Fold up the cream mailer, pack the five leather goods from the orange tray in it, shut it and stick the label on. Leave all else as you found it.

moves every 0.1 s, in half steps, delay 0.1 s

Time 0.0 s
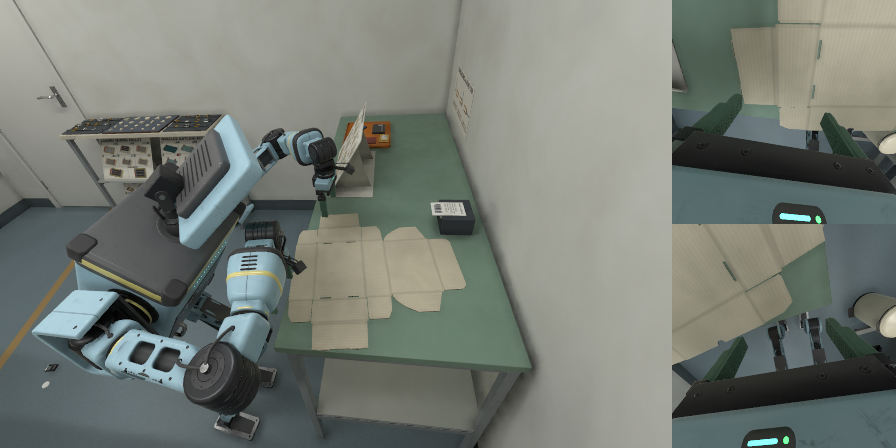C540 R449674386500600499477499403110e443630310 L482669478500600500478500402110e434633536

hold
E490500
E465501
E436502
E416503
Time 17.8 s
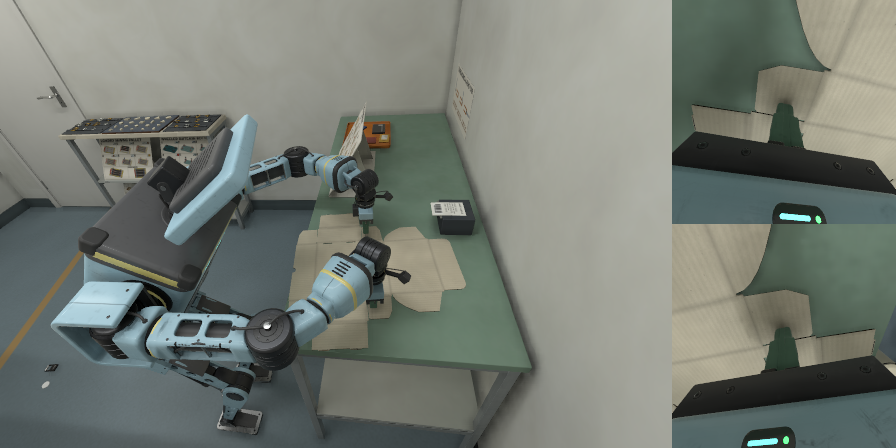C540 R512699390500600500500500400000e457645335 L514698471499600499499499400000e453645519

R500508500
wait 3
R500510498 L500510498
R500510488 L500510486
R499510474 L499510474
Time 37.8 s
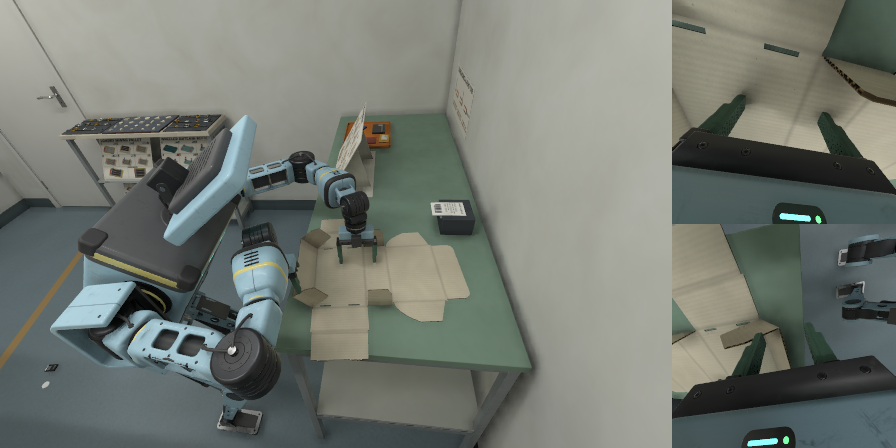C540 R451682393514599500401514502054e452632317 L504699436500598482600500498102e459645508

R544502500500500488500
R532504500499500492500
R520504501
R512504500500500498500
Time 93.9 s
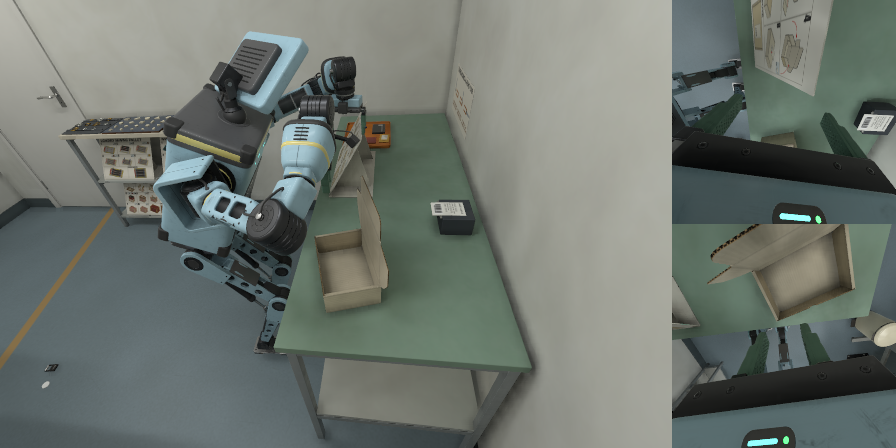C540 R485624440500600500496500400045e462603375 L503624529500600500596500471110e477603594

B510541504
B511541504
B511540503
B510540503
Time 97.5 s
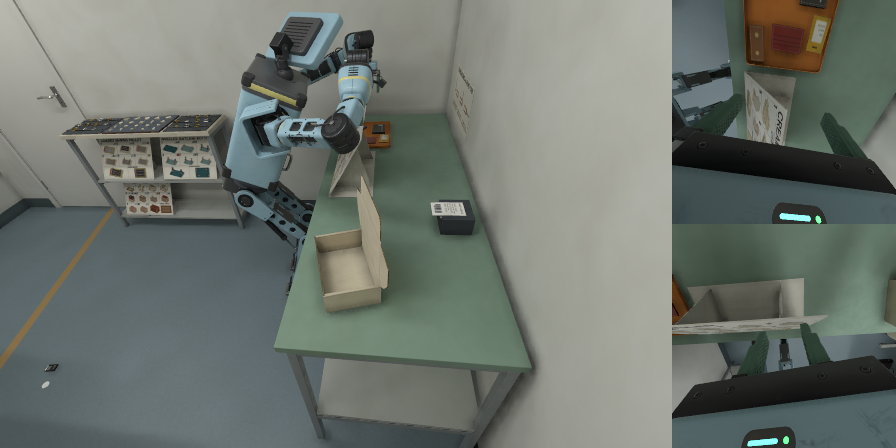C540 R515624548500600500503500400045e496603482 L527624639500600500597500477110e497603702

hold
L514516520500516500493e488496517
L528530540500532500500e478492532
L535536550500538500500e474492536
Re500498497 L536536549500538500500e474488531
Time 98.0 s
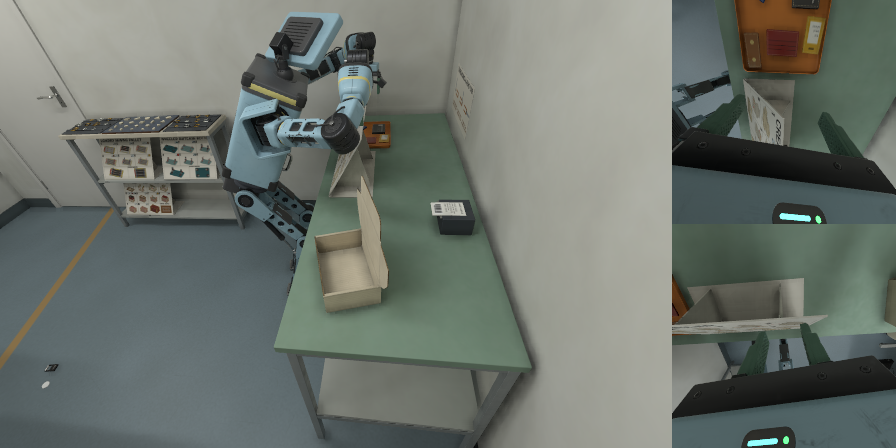C540 R515624548500600500503500400045e496603482 L530627643500600500594500466103e495602705

L533536546500538500500e476488526
L532538544500538500500e483502522
L532540542500538500500e490514518
L531544537500538500500e496518513
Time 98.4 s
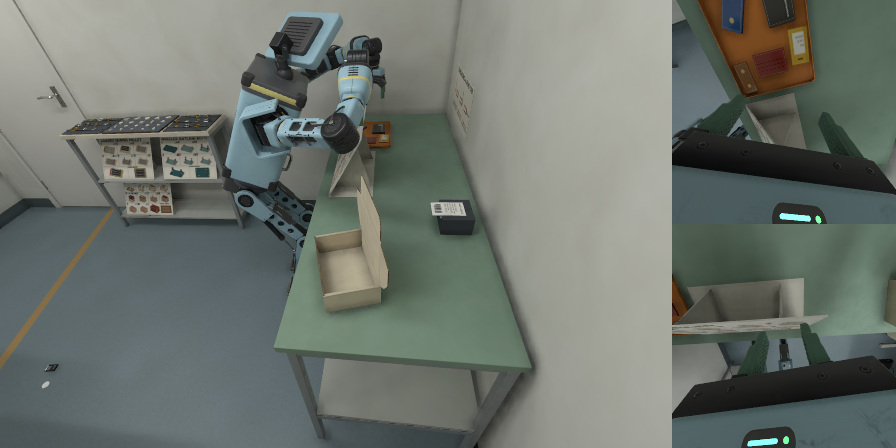C540 R515624548500600500503500400045e496603482 L537634652500600500582500443103e490601711

L528548532500538500500
L528548526500540500500
L525554520500540500500
L524556519500538500500
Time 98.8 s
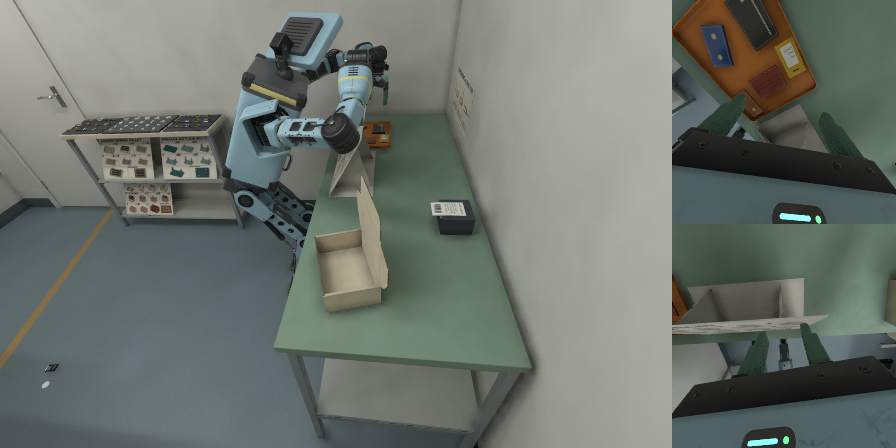C540 R515624548500600500503500400045e496603482 L544646661500600500559500419103e490606713

L521560513499536499500
L520562509499538499500
L520564506500538500500
L520566503500538500500
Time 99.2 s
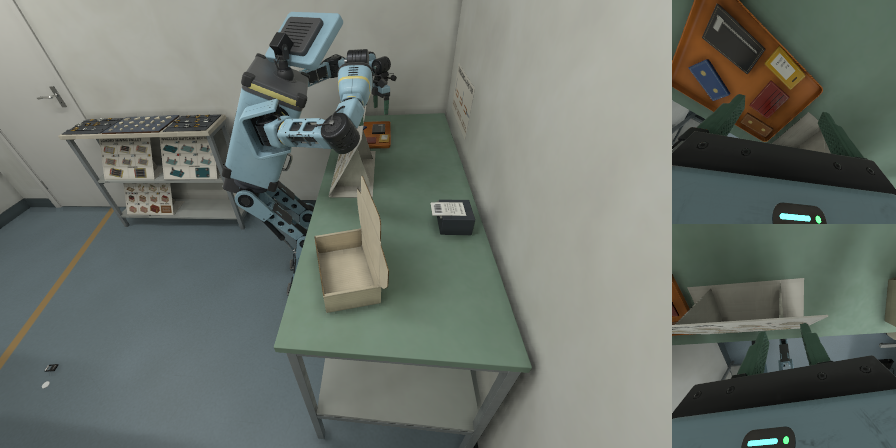C540 R515624548500600500503500400045e496603482 L549659664500600500534500406103e490612713

L520566503500538500500
L517564503500538500500
L510566502499538499500
L504564501500536497500
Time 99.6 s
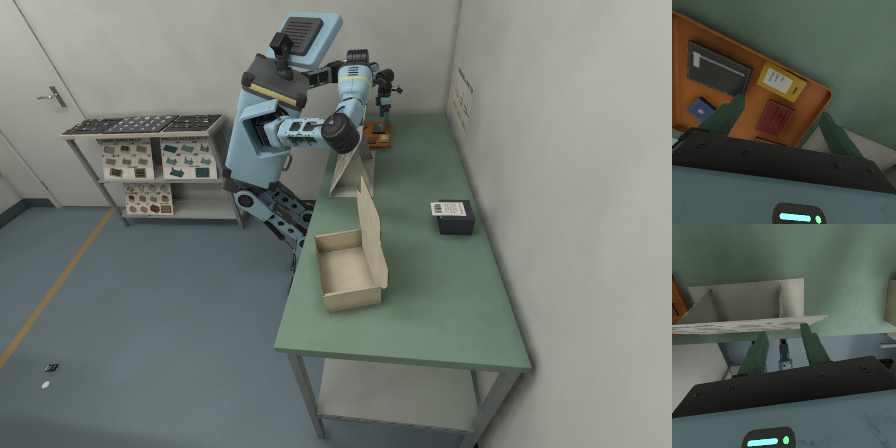C540 R515624548500600500503500400045e496603482 L553673664499600500505500400103e492619711

L501550501501526499500
L501530501500516500500e503504497
L500516500500510500500
hold
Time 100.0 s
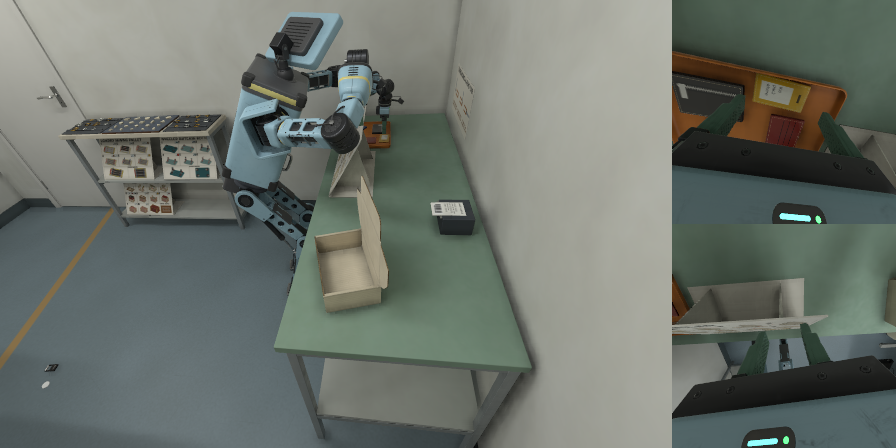C540 R515624548500600500503500400045e496603482 L554685665500600500484500401103e492623711

hold
L500500500
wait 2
L499526504
L497552508497500500500
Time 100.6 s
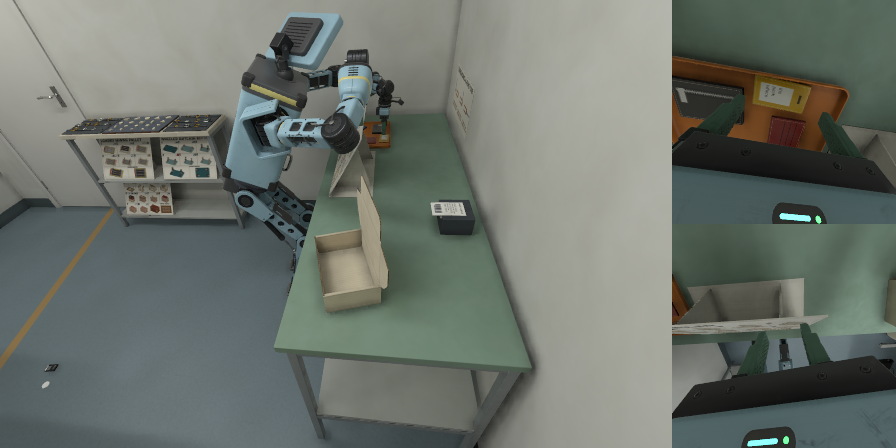C540 R515624548500600500503500400045e496603482 L554685665500600500482500402103e492623711

L498558507
L501548504500500500500
L500534500
L499520499
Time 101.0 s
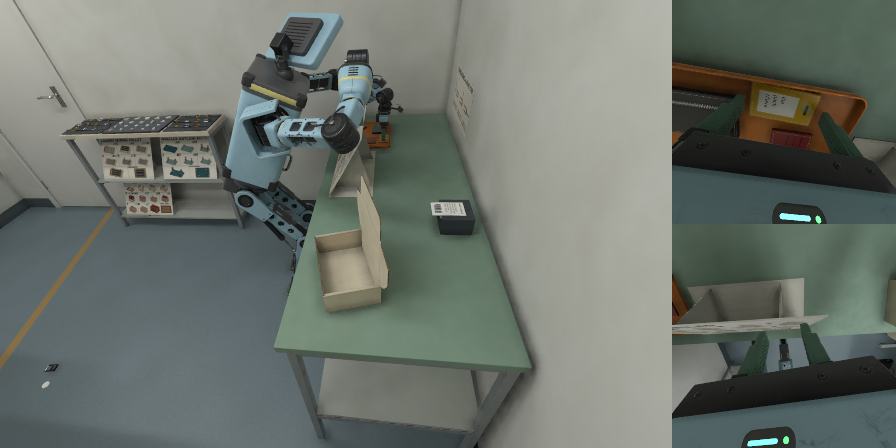C540 R515624549500600500503500400045e496603482 L554695666500600499482499402103e492628711

L501508499
hold
hold
hold
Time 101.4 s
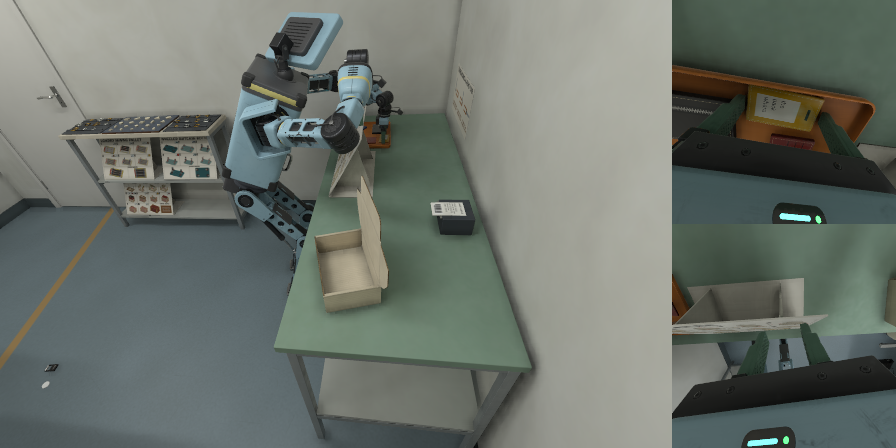C540 R515624548500600500503500400045e496603482 L554699666500600500482500402103e492629710

L500502500500502500485
hold
hold
hold
L500484508
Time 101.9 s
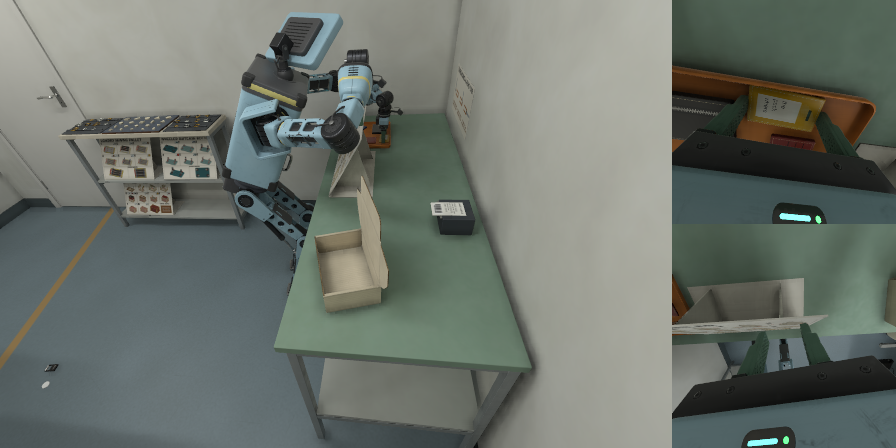C540 R515624548500600500503500400045e496603482 L554699666500600500482500402094e492629710

L497454525497498500493
L494446551499496499504
L487470579500496500500
L484494596500496500500
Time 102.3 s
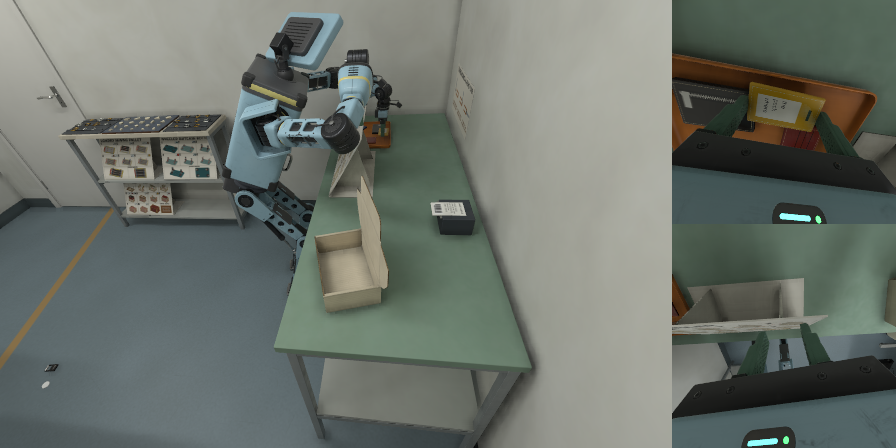C540 R515624548500600500503500400045e496603482 L553691674501600500483500401094e489626715

L484500602500494500500
L486508589501494501500
L490522568501496501500
L494528542
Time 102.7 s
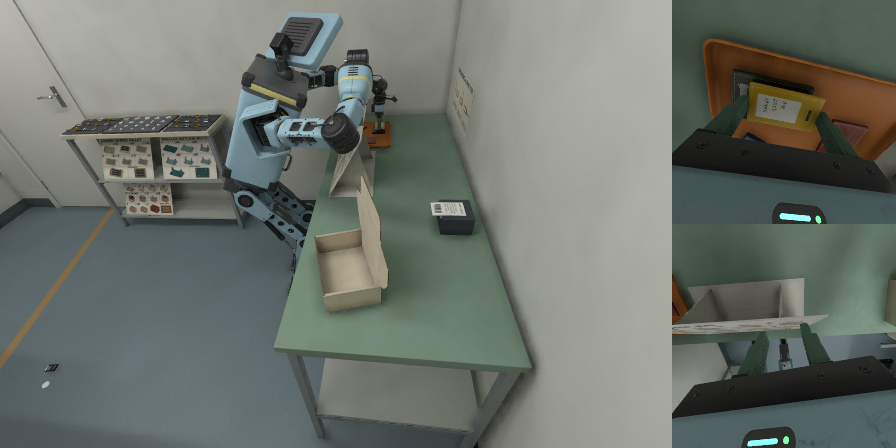C540 R515624549500600500503500400045e496603482 L550692694500600500487500401094e479625723

L498520518
L500510503
hold
hold
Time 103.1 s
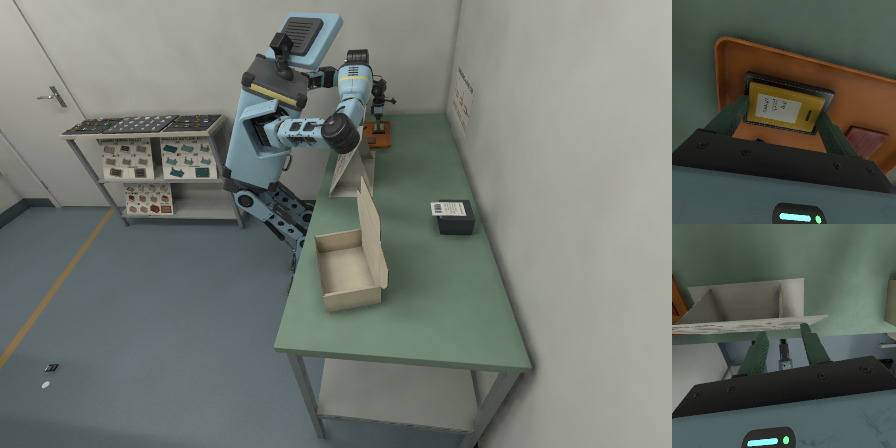C540 R515624548500600500503500400045e496603482 L549696698500600500487500401094e478627725

L500500500
hold
L500500500500498500510
hold
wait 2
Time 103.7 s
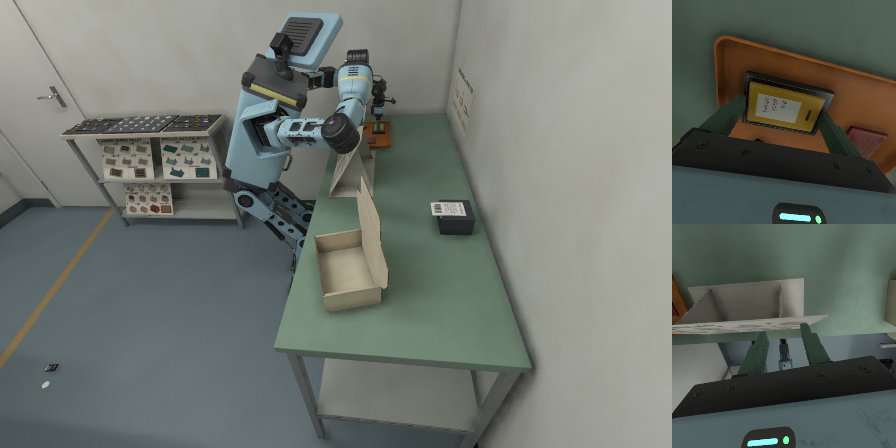C540 R515624548500600500503500400045e496603482 L549696698500600500488500401104e478627725

L497478497
L492440494e490470510
L492434494500498500500
L496466496
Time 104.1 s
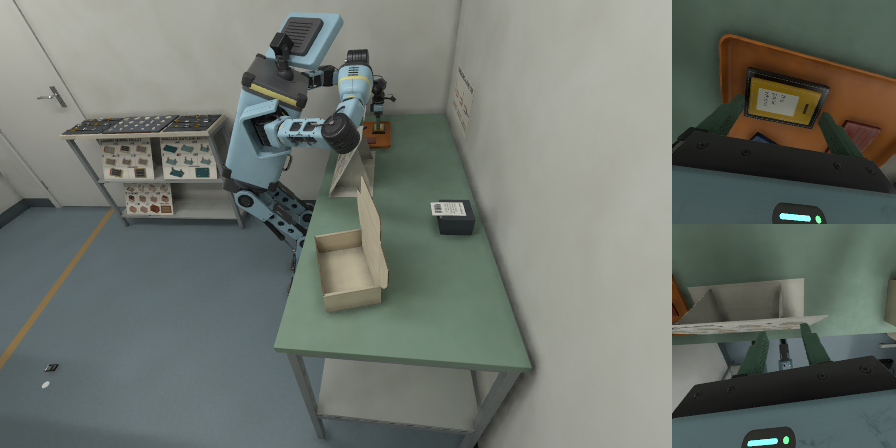C540 R515624549500600500503500400045e496603482 L548690698500600500488500401104e477624726

L499494499
hold
hold
L480496483500486500460
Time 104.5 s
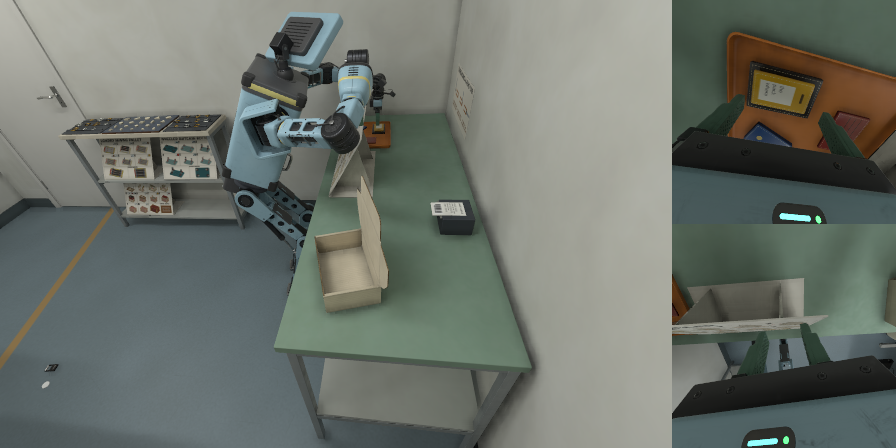C540 R515624548499600500503500400045e496603482 L548685697500600500489500401104e476622726

L460492467500470500460
L448494458500464500460
L447500454500464500460
L447502454499464501460
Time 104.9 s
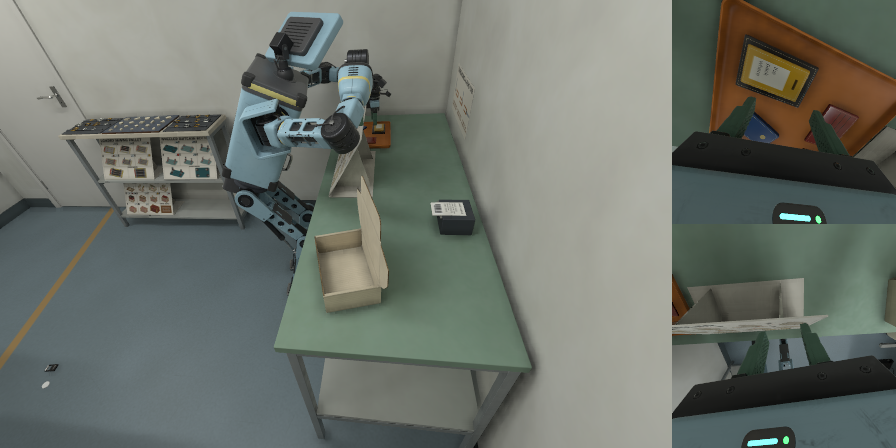C540 R515624548500600500503500400045e496603482 L542684692500600500504500400076e473622728

L447502454499464501460
L447502454500464500473
L444502454500464500500
L444500454499464501500
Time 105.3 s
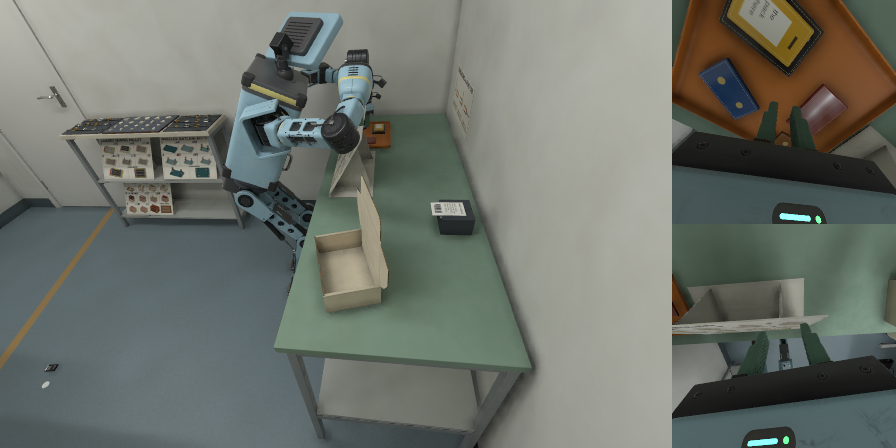C540 R515624548500600500503500400045e496603482 L529684681501600500534500406013e470622731

L447500454499464501500e497494503
L448502455499464501500e500496500
L447502454500462500500
L447500454500462500500
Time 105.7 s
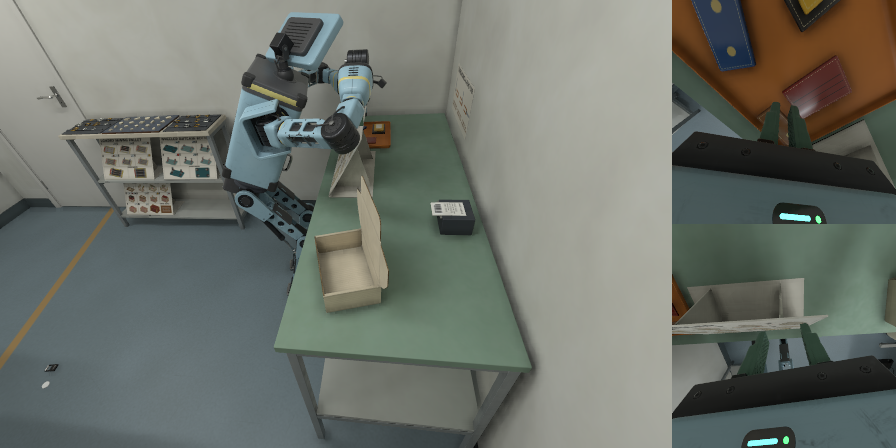C540 R515624548499600500503500400045e496603482 L517685671500600500558499418013e468622731

L447502457499466501500
L460500467499474501500
L476500478500484500500
L489500489500492500500
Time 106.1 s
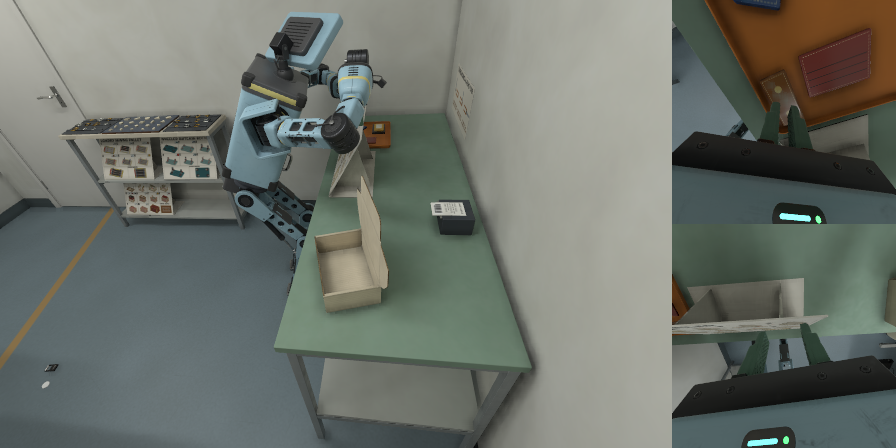C540 R515624548500600500503500400045e496603482 L507685663501600500575499434013e470624730

hold
L499500499
hold
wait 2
L503526497500498503500
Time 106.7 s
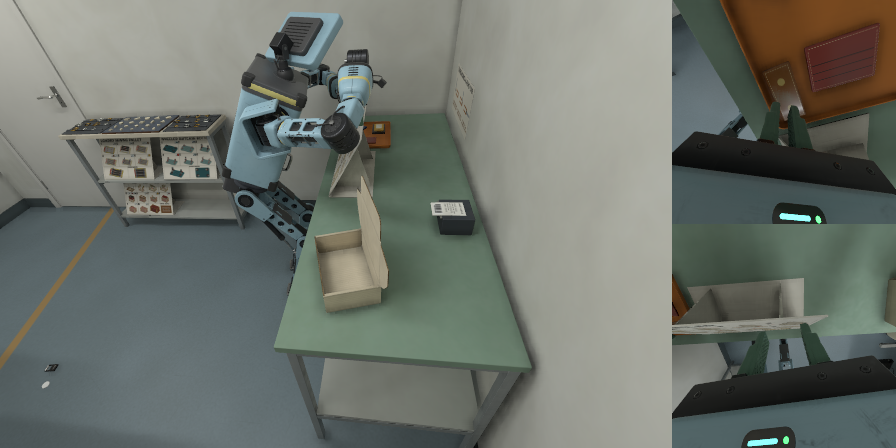C540 R515624548500600500503500400045e496603482 L505685661501600500579499438013e470624730

L506550494
L506552494
L501542499
L500530500
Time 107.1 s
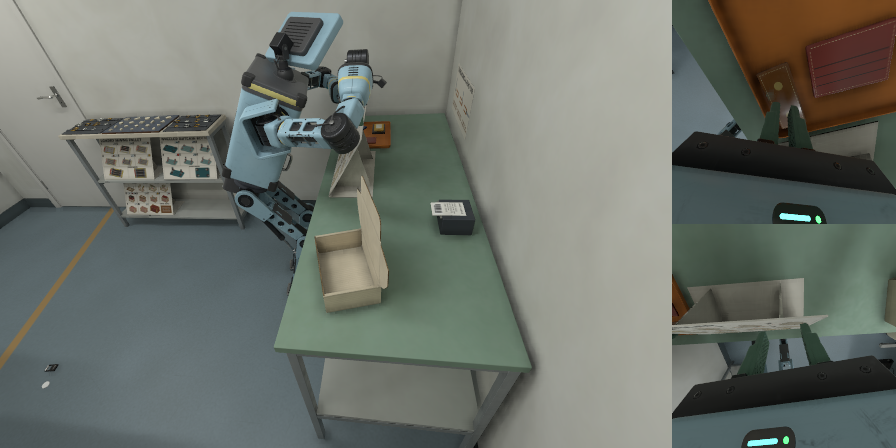C540 R515624548500600500503500400045e496603482 L505692660499600500579500439013e472628728

L500518500
L500508500
L500506500
hold
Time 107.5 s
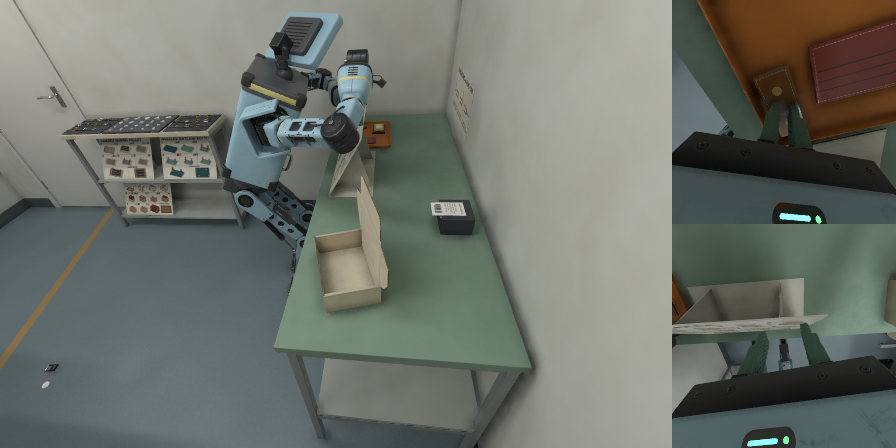C540 R515624548500600500503500400045e496603482 L506697660500600500579500439013e472630728

hold
L505506514
L512504530
L514504537
L515504538e480486514
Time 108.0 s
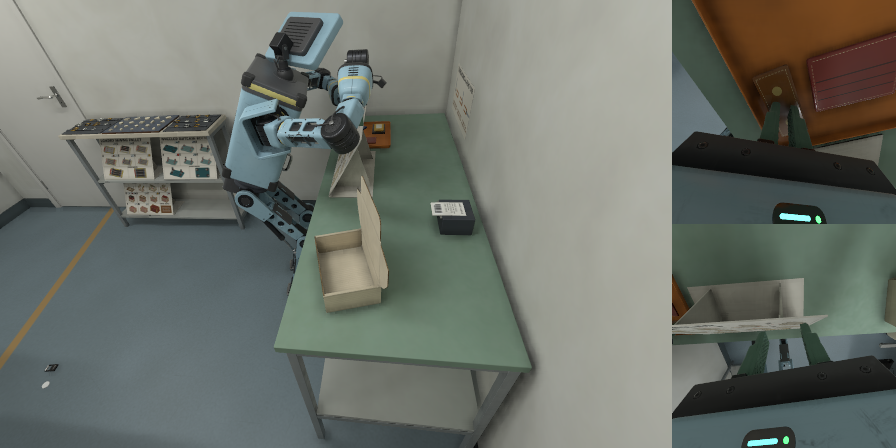C540 R515624548500600500503500400045e496603482 L507697664500600500579500439013e470629729

L515504538
L515504536
L515504536
L515504536
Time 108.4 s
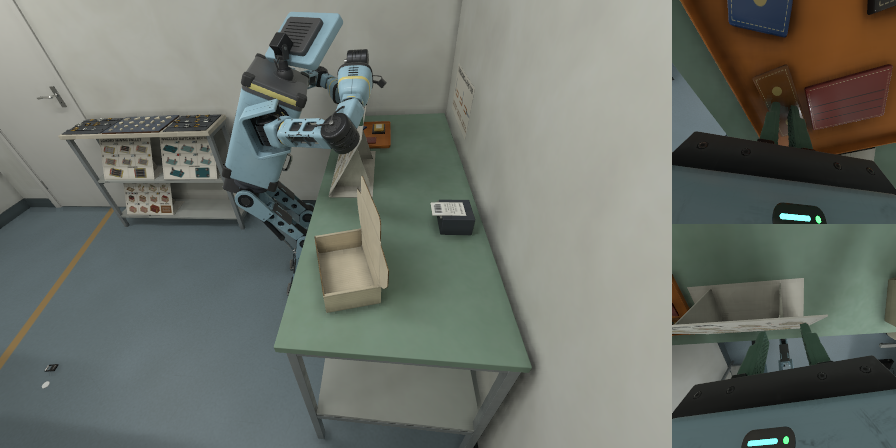C540 R515624548500600500503500400045e496603482 L510697670500600500579500439013e466627732

L510504524
L501502510
L500484503
L499464501
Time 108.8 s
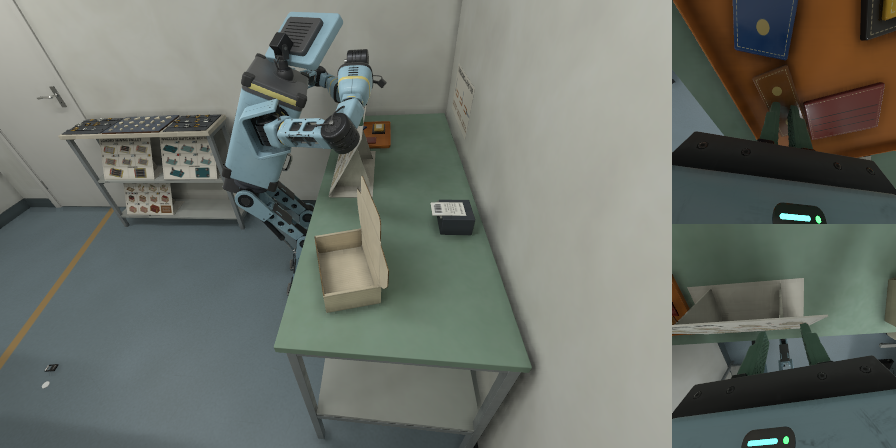C540 R515624548500600500503500400045e496603482 L512697675499600500579500439013e464626733

L500460500
L500468500
L500482500
L500492500
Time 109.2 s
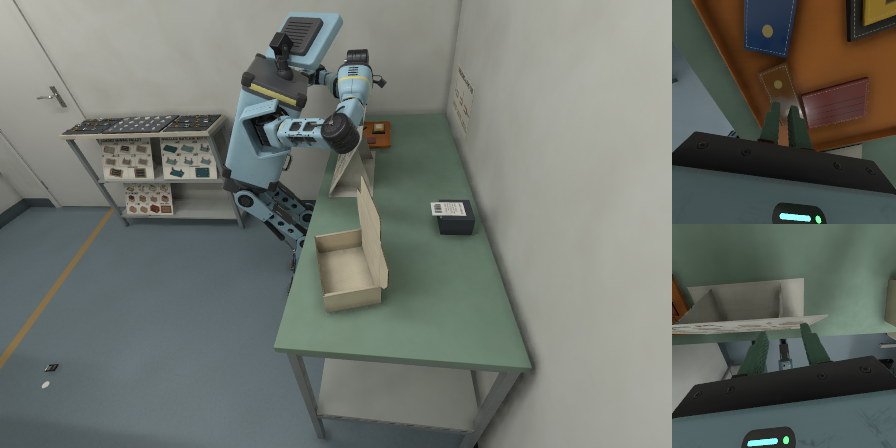C540 R515624548500600500503500400045e496603482 L512689675500600500579500439013e463624734

hold
hold
hold
L503504503500484500540
L503508506500468500540
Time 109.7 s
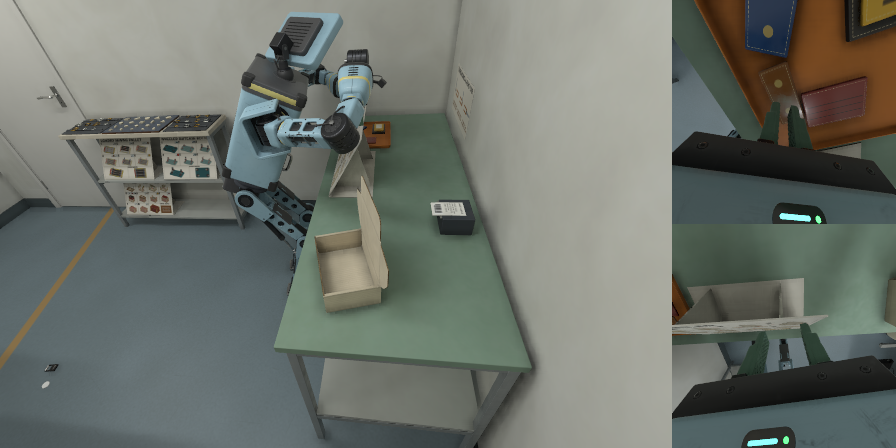C540 R515624548500600500503500400045e496603482 L512689675500600500579500439013e463624734

L503510506500464500540
L503510506500462500531
L503510506501462501500
L501510507503462500500
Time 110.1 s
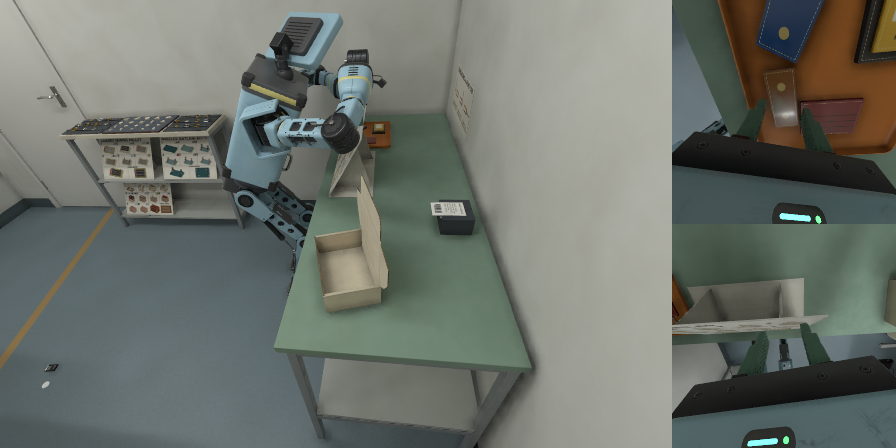C540 R515624548500600500503500400045e496603482 L513690676500600500592500461056e463625734

L503510506501464499500e499498501
L501512504500466500500e499498501
L501524504500478500500
L500536500
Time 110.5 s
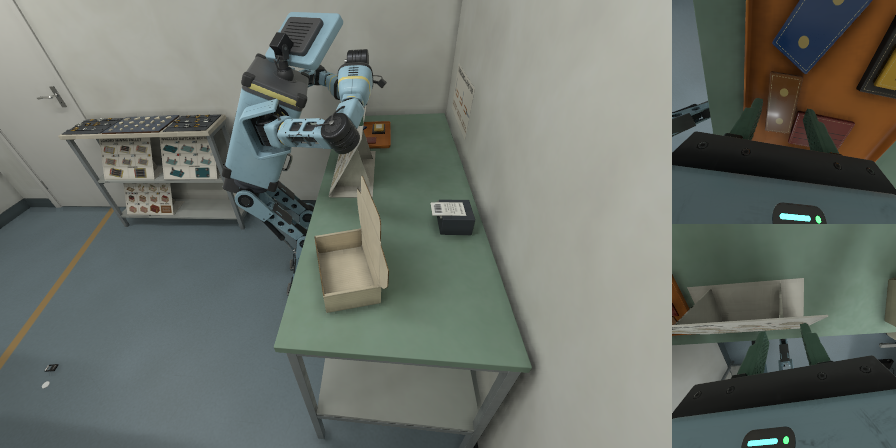C540 R515624548500600500503500400045e496603482 L513693677500600500599501488058e462625734

L500532500
L500520500
hold
L499504499
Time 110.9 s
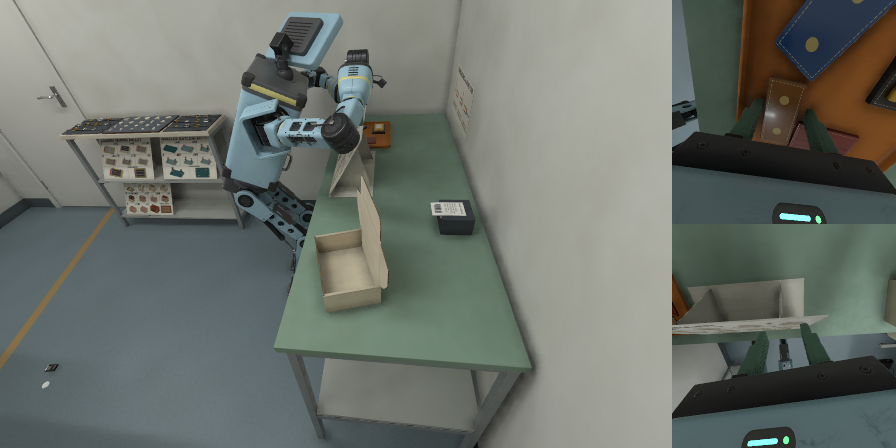C540 R515624548500600500503500400045e496603482 L513699678500600501600500491058e463627734

hold
L499504499499500501500
hold
L499504499499500501482
hold
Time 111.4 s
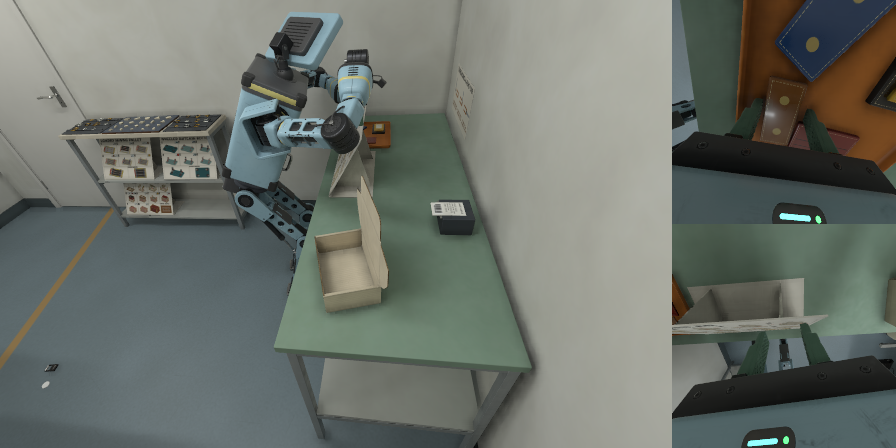C540 R515624548500600500503500400045e496603482 L513699678500600500600500492058e463627734

hold
hold
L500498503
L503470509501506501495
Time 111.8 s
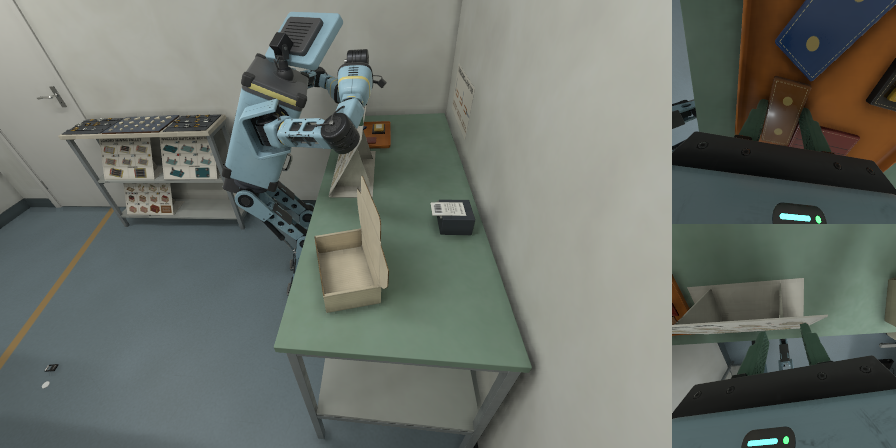C540 R515624548500600500503500400045e496603482 L513699677500600500600500492045e463627734

L508442520500510500500
L512452538500520500500
L516482554500532500500
L520498561500536500500
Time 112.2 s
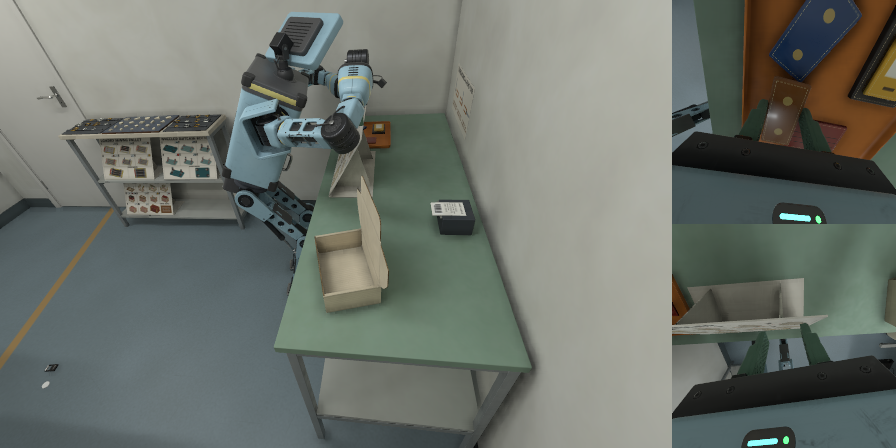C540 R515624548500600500503500400045e496603482 L514691681500600500599500486045e460624735

L522500563500536500500
L522500563501536499500
L522502560501536499500
L518516550500530500500
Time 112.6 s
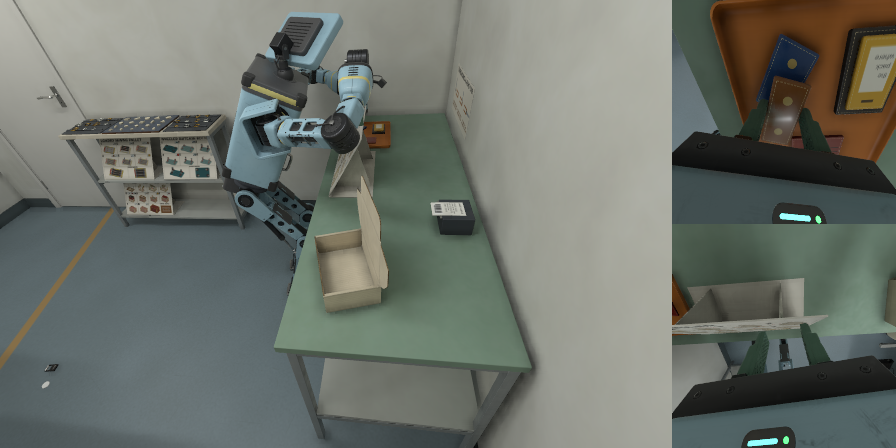C540 R515624549500600500503500400045e496603482 L519690694500600500592500460045e455623737

L512528536500520500500
L505524517500510500500e500500500
L501514504e504496499
hold
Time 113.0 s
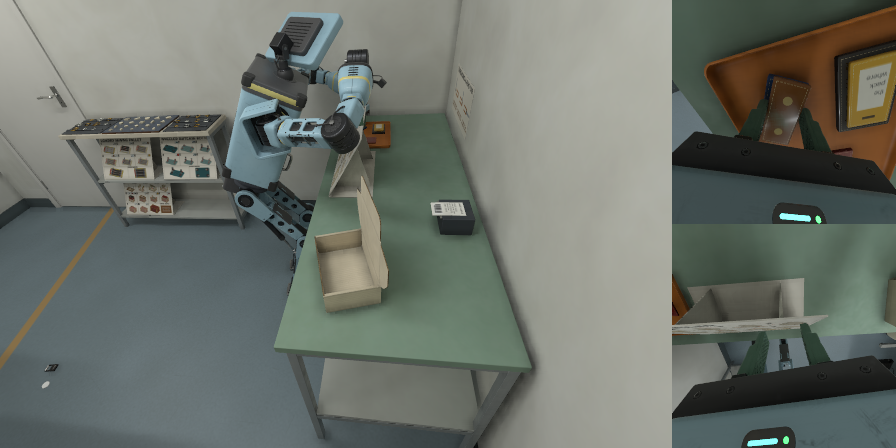C540 R515624549500600500503500400045e496603482 L522695704500600500582500443045e454623737

hold
hold
L500500500500500500529
hold
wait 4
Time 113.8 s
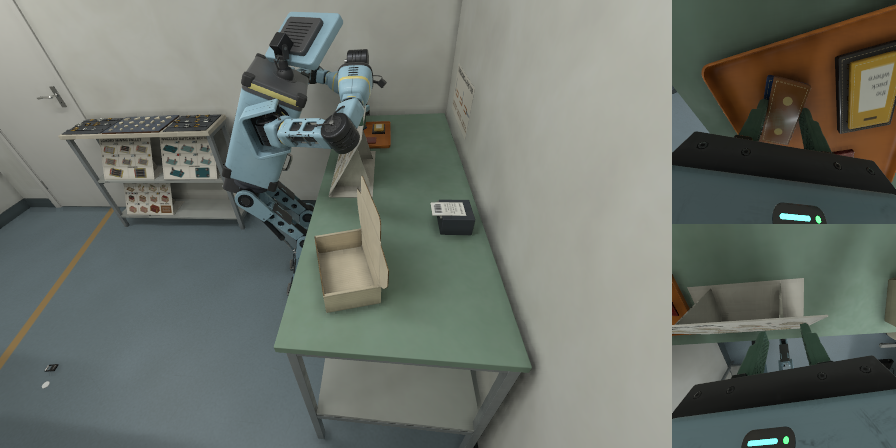C540 R515624548500600500503500400045e496603482 L522695704500600500582500443045e455623737

hold
hold
L499500499
L494502491
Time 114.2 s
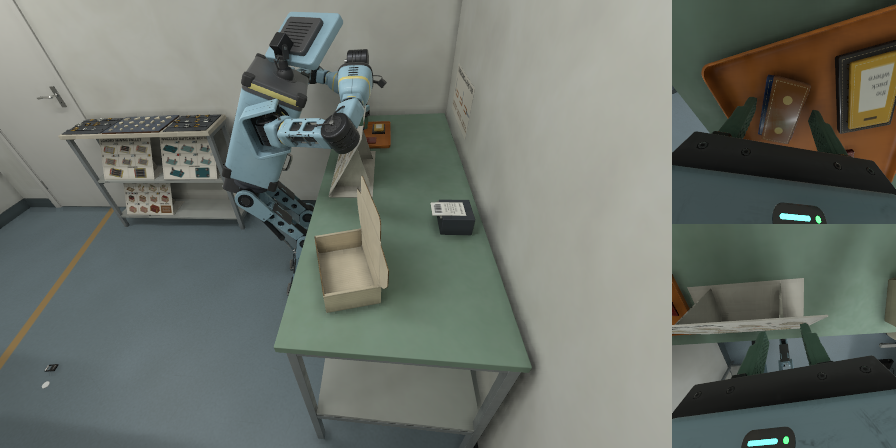C540 R515624548500600500503500400045e496603482 L522695704500600500582500443074e455623737

L490506487
L493518490
L499528496
L500520500
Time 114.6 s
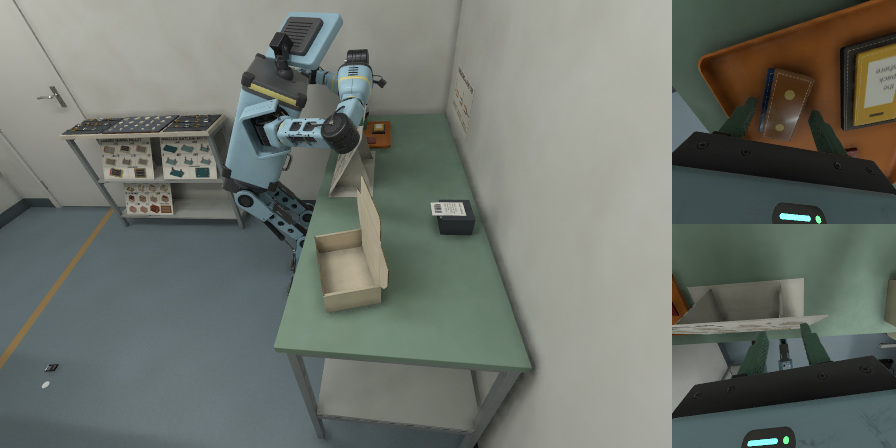C540 R515624548500600500503500400045e496603482 L521696702500600500582500443074e455624737

hold
hold
L499506501500500500477
hold
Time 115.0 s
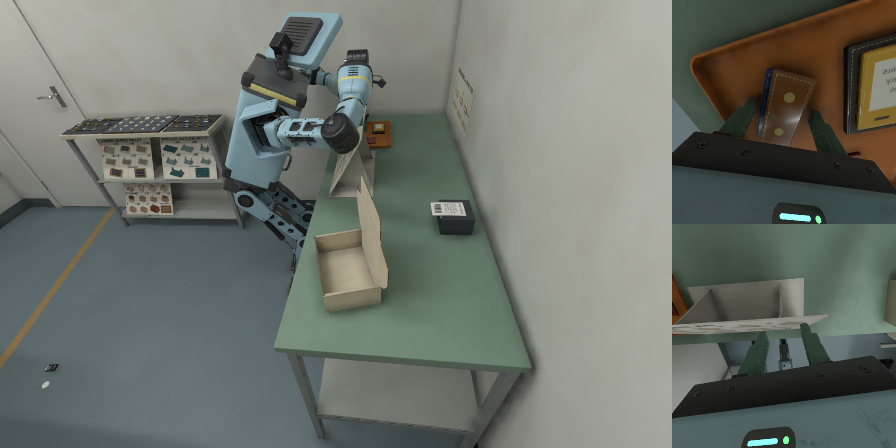C540 R515624548500600500503500400045e496603482 L521699702500600500582500443073e455624737

hold
hold
L499500499
L502472493500504500500
L504442485500512500500
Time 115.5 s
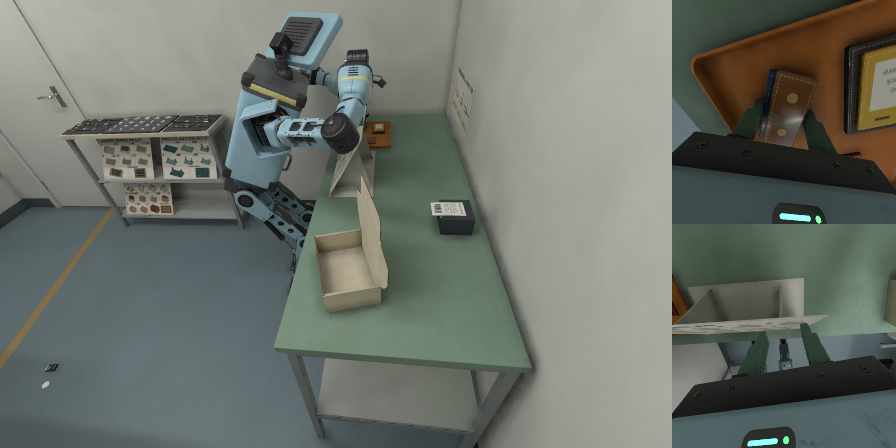C540 R515624548500600500503500400045e496603482 L521699702500600500582500443054e455624737

L507450473500522500500
L509478463500532500500
L512496458500538500500
L512498455500540500500
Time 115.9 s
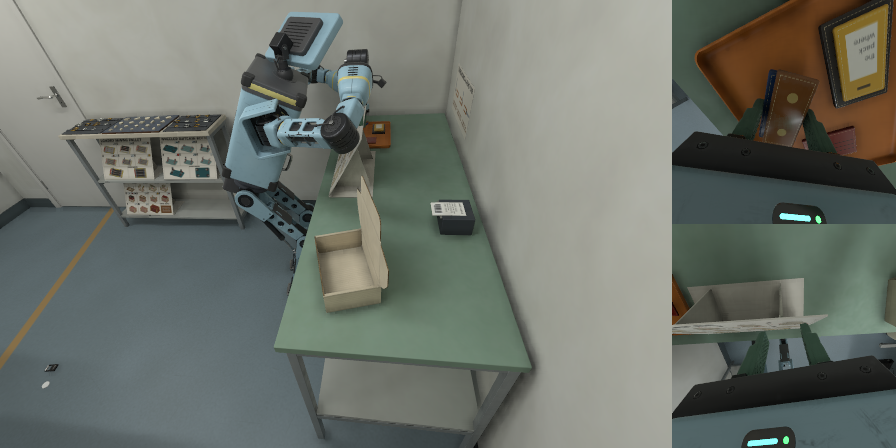C540 R515624548500600500503500400045e496603482 L522690696500600500572500430054e457623736

L511500453500538500500
L512500455500538500500
L513500454500538500500e534498484
L513500454500538500500e537496481
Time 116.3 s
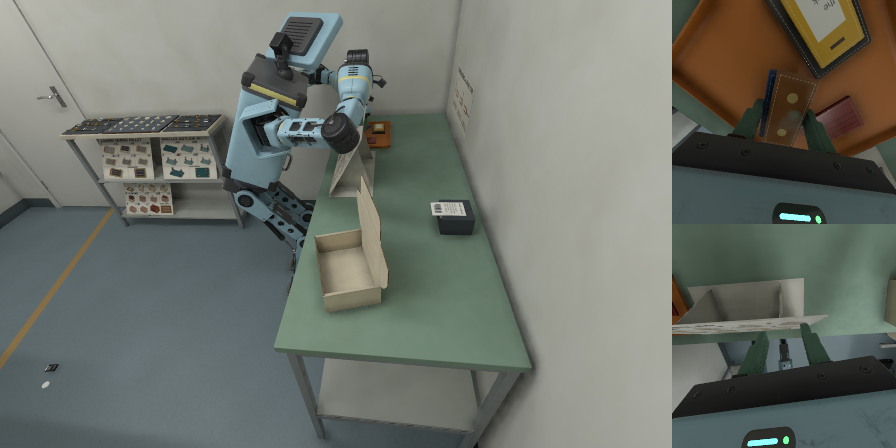C540 R515624548500600500503500400045e496603482 L525690686500600500548500412054e464624733

L512498455500538500500
L511500456500538500500
L512500455500538500500
L512500455500538500500
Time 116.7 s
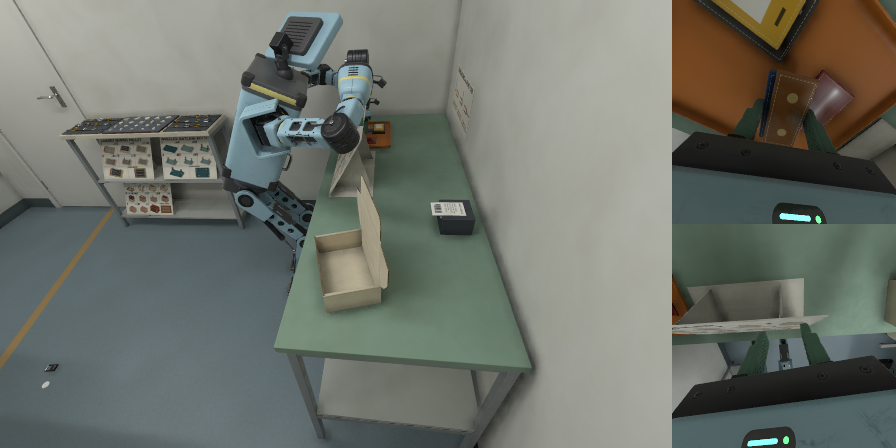C540 R515624548499600500503500400045e496603482 L527690677500600501525500403054e472624729

L512500455500538500500
L512504458500536500500
L509520466500526500500
L505536479499516499500
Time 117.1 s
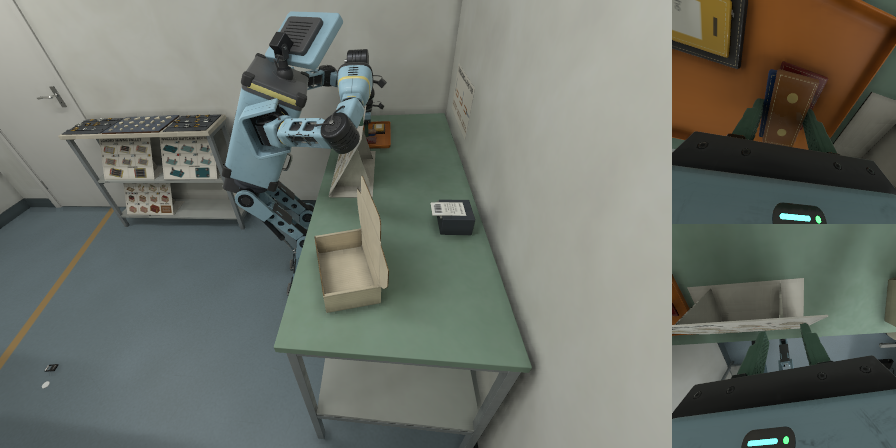C540 R515624548500600500503500400045e496603482 L530690666500600501492501400054e479625724

L502532490
L501516499500502500500
L500506500
hold
